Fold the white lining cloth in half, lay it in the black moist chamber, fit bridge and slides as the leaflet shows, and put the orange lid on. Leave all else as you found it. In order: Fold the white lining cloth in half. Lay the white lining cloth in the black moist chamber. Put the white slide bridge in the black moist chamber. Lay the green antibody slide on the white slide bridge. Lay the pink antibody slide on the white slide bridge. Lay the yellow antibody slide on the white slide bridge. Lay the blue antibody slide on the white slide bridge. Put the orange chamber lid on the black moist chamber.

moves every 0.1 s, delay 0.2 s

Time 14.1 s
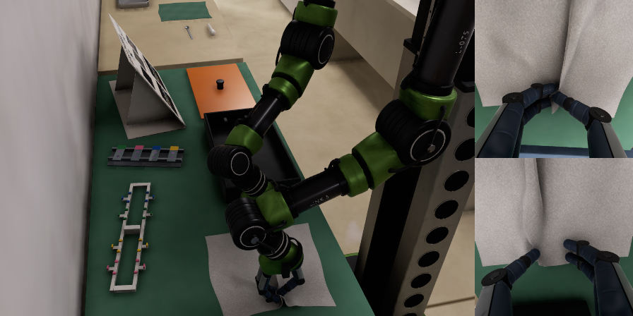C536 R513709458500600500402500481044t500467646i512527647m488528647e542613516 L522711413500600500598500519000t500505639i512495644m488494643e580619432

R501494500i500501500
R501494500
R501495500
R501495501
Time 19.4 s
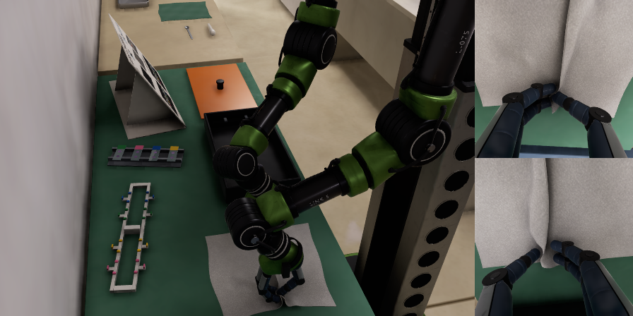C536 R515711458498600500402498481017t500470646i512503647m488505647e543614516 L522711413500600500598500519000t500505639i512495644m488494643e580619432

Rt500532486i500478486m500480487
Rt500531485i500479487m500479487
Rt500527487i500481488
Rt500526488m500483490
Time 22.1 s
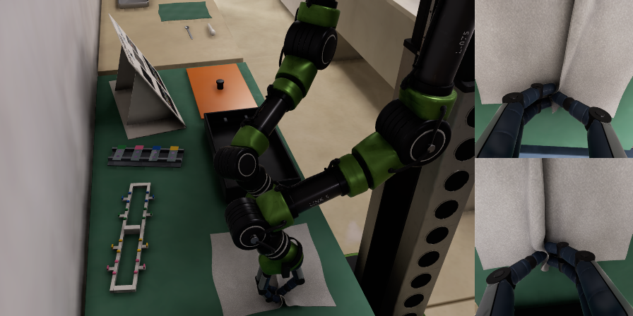C536 R515711458497600500402497481000t500481642i512495644m488495643e544614517 L522711413500600500598500519000t500505639i512495644m488494643e580619432

R501496501 L501495500
R501496501 L501495501
R501497501 L501496501
hold
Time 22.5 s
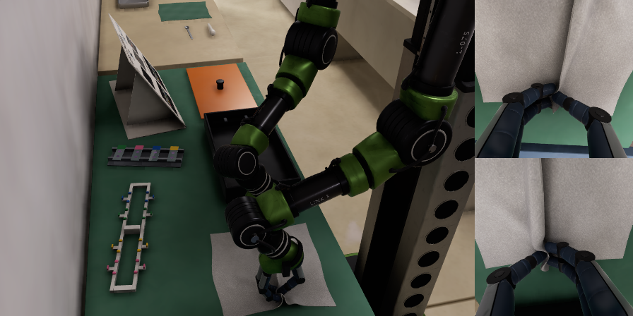C536 R515710458497600500402497481000t500481642i512495644m488495643e544614517 L522710413500600500598500519000t500506640i512495644m488494644e581619432

R501499501
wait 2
Rt500523490i500485490m500487492
R500500501t500512497i500502498m500504499
Rt500498502i500522502m500523503
R499499500500499499500t500492503i500528503m500529504
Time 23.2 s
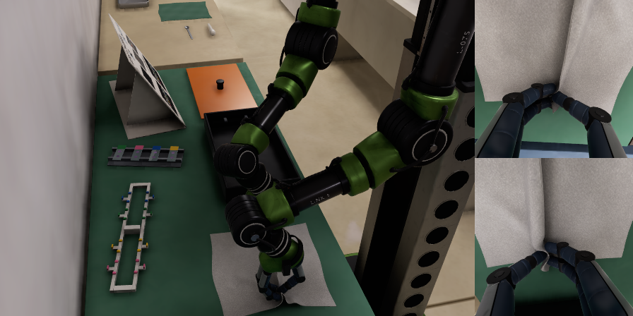C536 R515710458497600500402497481000t500481642i512495644m488495643e545614518 L522709413500600500598500519000t500506640i512495644m488494644e581619433

R499498500t500488503i500526502m500526503
Rt500493502i500514501m500513501
R499497500500500499500i500505500
R499497500500500498500 L501499501
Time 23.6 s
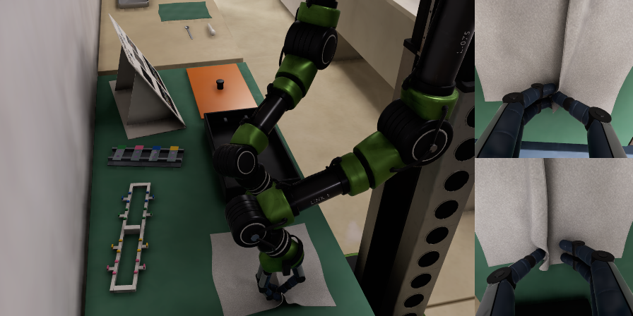C536 R515710458497600500402497481027t500476645i512520646m488521646e544614517 L522709413500600500598500519000t500506640i512495644m488494644e581619433

R499498500
R499500501
R500501501500500499500
R500502501
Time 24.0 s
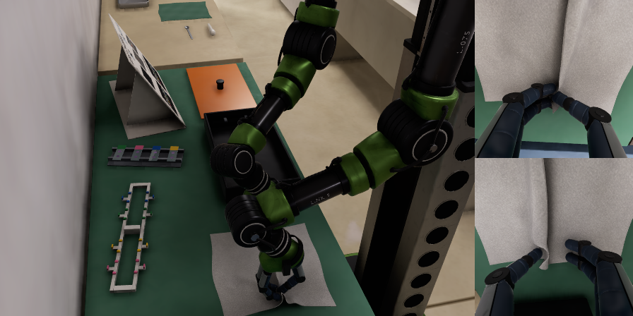C536 R514709458499600500402499480035t500474646i512525646m488525646e543614517 L522709413500600500598500519000t500506640i512495644m488494644e581619433

R500503501
R500503501
R501504501
R501504501
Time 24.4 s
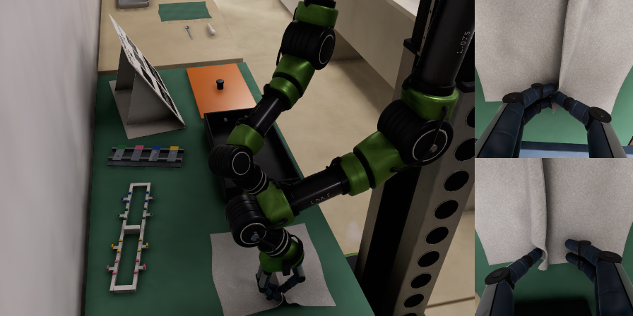C536 R514710458500600500402500480035t500474646i512525646m488525646e542613516 L522709413500600500598500519000t500506640i512495644m488494644e581619433

hold
hold
hold
hold
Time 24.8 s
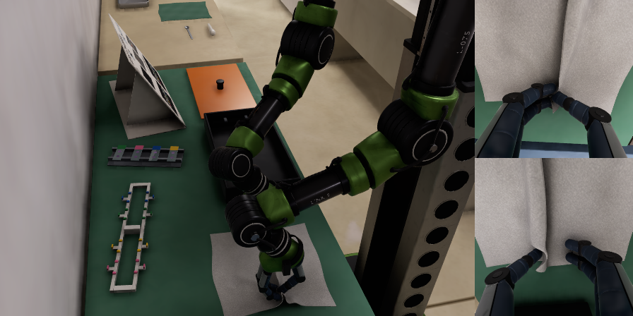C536 R514711458500600500402500481035t500474646i512525646m488525646e542613515 L522709413500600500598500519000t500506640i512495644m488494644e581619433

R501501500
R501502500m500500501
hold
Ri500500501
R501503500
Rt500501500
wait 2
Rt500505499i500496500m500496500
Rt500506500i500495500m500495500
hold
Rt500505500i500495500m500495500
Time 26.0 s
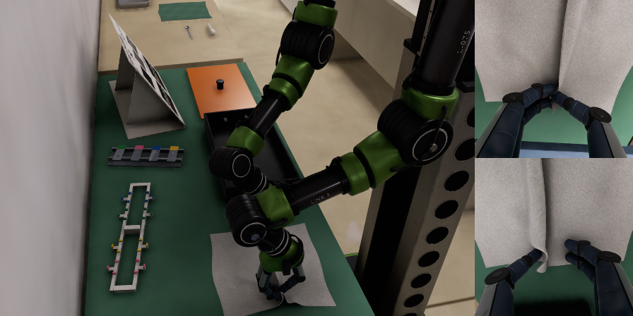C536 R514711458500600500402500481033t500474646i512524647m488524646e542613515 L522709413500600500598500519000t500506640i512495644m488494644e581619433

Rt500506500i500495500m500495500
R502503501i500494500
Rt500506500i500499500m500499500
Rt500506500
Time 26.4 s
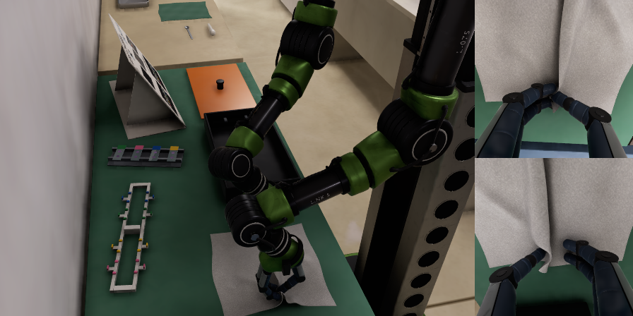C536 R513711458499600500402499481026t500480646i512522647m488522647e542613515 L522709413500600500598500519000t500506640i512495644m488494644e581619433

Rt500506500
Rt500507499
Rt500507499
Rt500508499m500499500
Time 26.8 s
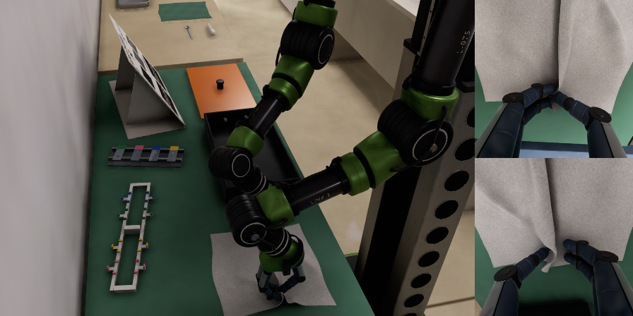C536 R514711458500600500402500481022t500484646i512523647m488523647e542613515 L522709413500600500598500519000t500506640i512495644m488494644e581619433

hold
Rt500507500m500499500
Rt500507499
Rt500508499
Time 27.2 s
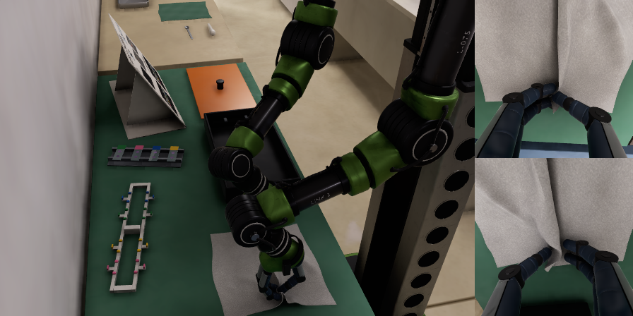C536 R514711458500600500402500481017t500488646i512522647m488523647e542613515 L522709413500600500598500519000t500506640i512495644m488494644e581619433

Rt500508499
Rt500505498i500499499
Rt500516492i500488497m500489497
Rt500527483i500479492m500479492
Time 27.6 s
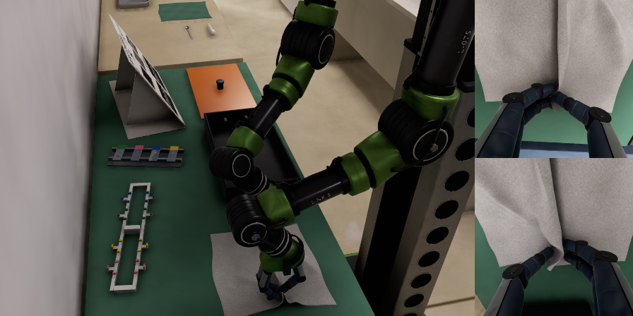C536 R515711458501600500402501480013t500492647i512521647m488523647e542613515 L523709413500600500598500519000t500506640i512495644m488494644e581619433

Rt500531478i500474489m500473489
Rt500525481
Rt500523483m500479491
hold
